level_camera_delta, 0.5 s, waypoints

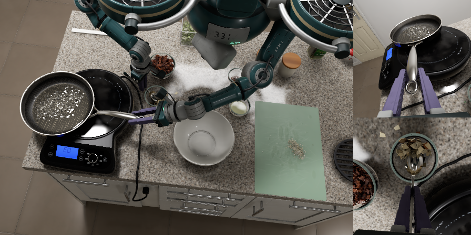R -88 1103 654, -1 100 1, -54 0 -84, 6. L -105 1002 471, -86 51 9, 21 20 96, 26. Camera 1159, 4 90 43, 100 -4 0

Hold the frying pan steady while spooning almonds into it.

R499499500495487500494 L499500498501498501474
